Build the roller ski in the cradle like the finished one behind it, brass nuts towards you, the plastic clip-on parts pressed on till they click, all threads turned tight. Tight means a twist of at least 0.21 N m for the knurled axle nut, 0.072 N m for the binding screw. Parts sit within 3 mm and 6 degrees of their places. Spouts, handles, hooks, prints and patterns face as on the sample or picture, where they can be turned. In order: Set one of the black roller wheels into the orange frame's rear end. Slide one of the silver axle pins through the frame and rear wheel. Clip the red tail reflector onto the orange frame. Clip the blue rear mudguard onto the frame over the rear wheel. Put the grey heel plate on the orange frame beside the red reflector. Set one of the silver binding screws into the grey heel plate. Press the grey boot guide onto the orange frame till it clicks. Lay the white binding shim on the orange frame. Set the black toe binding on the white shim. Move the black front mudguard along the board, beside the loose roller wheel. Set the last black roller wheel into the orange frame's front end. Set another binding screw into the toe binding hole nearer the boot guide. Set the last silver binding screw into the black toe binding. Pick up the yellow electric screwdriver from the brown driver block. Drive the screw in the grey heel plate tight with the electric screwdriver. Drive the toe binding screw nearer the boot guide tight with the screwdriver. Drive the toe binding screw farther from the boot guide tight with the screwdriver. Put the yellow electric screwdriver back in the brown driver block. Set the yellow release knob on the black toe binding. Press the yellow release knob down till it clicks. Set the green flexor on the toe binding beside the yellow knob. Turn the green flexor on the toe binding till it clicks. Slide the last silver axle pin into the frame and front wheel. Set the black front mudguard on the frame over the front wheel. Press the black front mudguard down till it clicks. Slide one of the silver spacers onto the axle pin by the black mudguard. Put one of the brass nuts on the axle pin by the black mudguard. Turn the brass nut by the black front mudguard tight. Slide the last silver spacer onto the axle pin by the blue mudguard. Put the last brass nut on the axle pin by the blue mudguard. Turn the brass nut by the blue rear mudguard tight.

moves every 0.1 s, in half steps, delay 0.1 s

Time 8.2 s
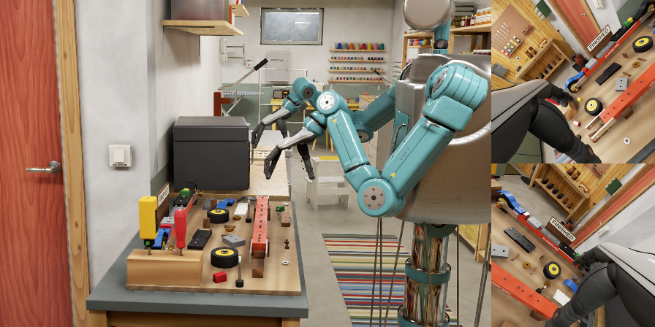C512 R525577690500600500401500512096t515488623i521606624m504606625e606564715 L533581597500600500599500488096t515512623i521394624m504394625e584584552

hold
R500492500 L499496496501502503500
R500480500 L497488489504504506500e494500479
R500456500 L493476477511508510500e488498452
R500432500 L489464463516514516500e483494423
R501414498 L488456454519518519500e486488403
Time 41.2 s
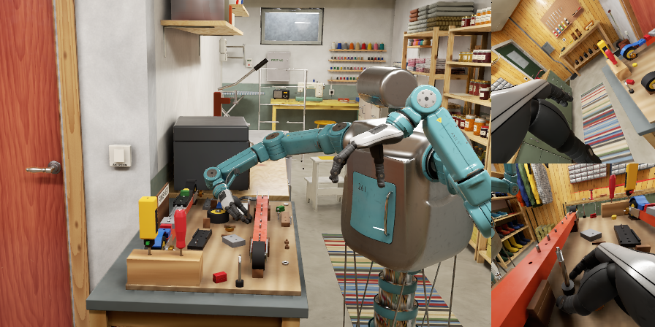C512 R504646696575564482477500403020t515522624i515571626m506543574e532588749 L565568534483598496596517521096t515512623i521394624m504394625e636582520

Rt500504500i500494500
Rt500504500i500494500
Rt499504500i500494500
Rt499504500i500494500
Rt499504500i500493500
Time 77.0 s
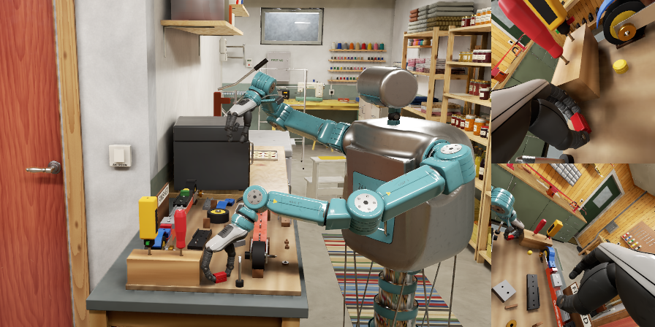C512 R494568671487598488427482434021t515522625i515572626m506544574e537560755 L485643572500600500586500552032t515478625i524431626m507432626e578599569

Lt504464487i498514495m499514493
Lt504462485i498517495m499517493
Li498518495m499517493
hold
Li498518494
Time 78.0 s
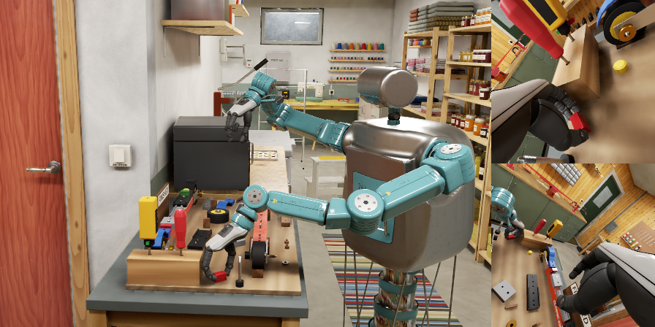C512 R494568671487598488427482434021t515522625i515572626m506544574e537560755 L485642572500600500586500552028t515474624i524432625m506432625e578599569

L504442508500502500500e499476485
L517438526500510500500e506484477
L531446546500518500500e511498472
L545458569500528500500
L554472585500534500500
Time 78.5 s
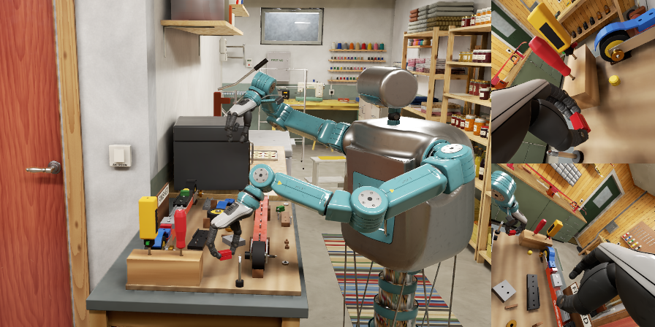C512 R494568671487598488427482434021t515522625i515572626m506544574e537560755 L490629579499600500590501544028t515474624i524432625m506432625e579595564

L557480590501534498500
L556482586499534497500
L552482580499532497500
L547484574501530498500
L543484573501528498500e499500504
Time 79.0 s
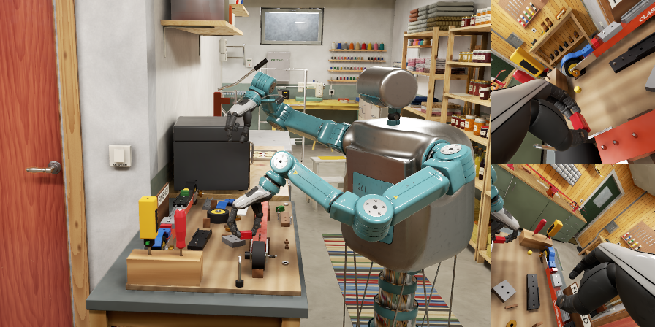C512 R494568671487598488427482434021t515522625i515572626m506544574e537560755 L504623600500600499599501515028t515474624i524432625m506432625e582600561

L543486569501526498500
L534494555500522500500
L527506540500516500500
L514514521501510498500
L504514508
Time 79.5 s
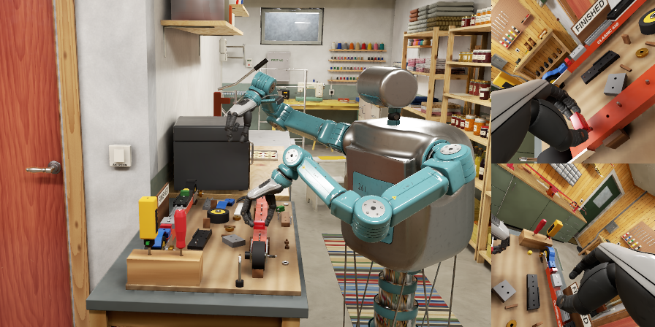C512 R494568671487598488427482434021t515522625i515572626m506544574e537560755 L513622615499600499600501496028t515474624i524432625m506432625e582601563

L499508502
hold
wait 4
L499500497
hold
hold
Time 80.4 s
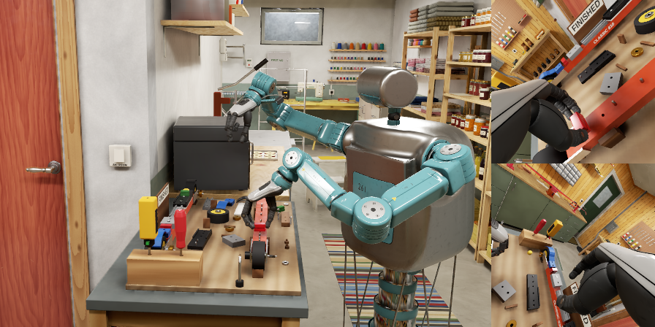C512 R494568671487598488427482434021t515522625i515572626m506544574e537560755 L513623615500600499600500494028t515474624i524432625m506432625e582602563

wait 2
L502502501
L502504501
L503508499499500502500
L501512498
L500514500
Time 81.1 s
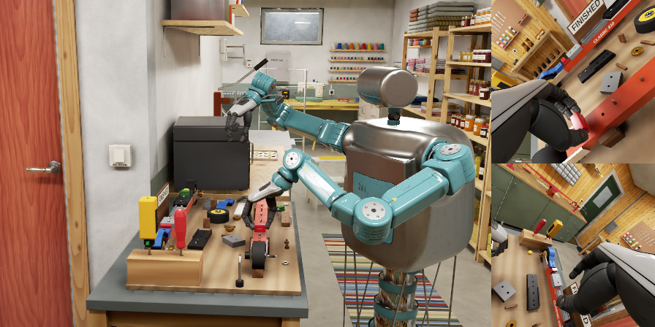C512 R494568671487598488427482434021t515522625i515572626m506544574e537560755 L513624615500600499600500495028t515474624i524432625m506432625e583603563

L499512502
L500510500
hold
hold
Lt503464485i498518494m500517493
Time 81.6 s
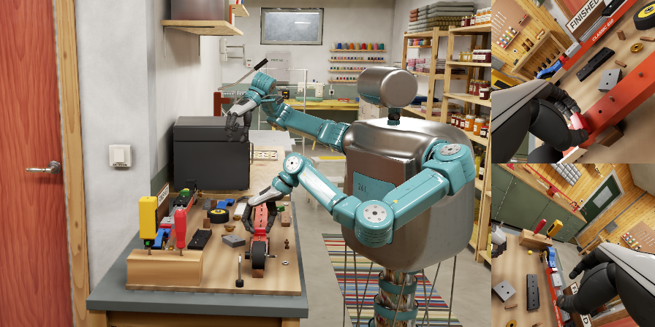C512 R494568671487598488427482434021t515522625i515572626m506544574e537560755 L513627615499600499600500495028t515474624i524432625m506432625e583604563

hold
hold
L500502500
L500506500
L500512500
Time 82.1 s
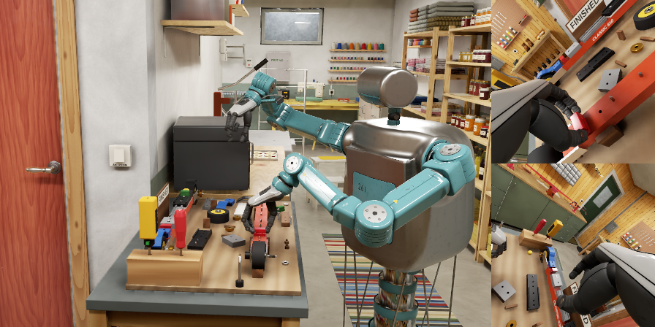C512 R494568671487598488427482434021t515522625i515572626m506544574e537560755 L513627615499600499600501495028t514474624i524432625m507432625e583604563

L500516500
L500524500
L500530500
L500532500
L501532498
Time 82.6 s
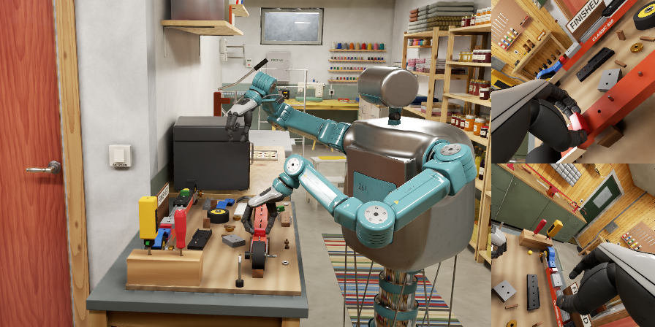C512 R495568671487598488427482434021t515522625i515572626m506544574e537560755 L513628615498600499600502495027t513475624i524433625m507432625e584605563

hold
hold
L501526498
L501520498
L500512500
L502502501
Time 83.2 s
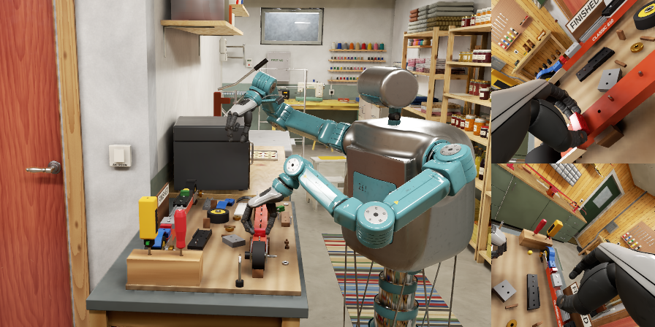C512 R494568671487598488427482434021t515522625i515572626m506544574e537560755 L513628615498600499600502495027t513475624i524433624m507432624e584605563

L502498501
L500494500
hold
hold
hold
L503498499t504471490i498512496m499513495
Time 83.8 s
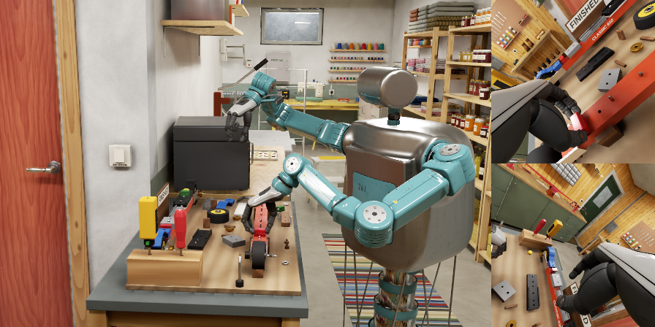C512 R494568671487598488427482434021t515522625i515572626m506544574e537560755 L513627615499600499600501495028t513475624i524433625m507432625e584605563

L501500498t501490498i499504499m500505499
Lt500501500i500499500m500499500
Lt500501500m500499500
L501494498t500502500i500498500m500498500
L503486499t500502500i500498500m500498500
L502472501t500506500i500494500m500495500
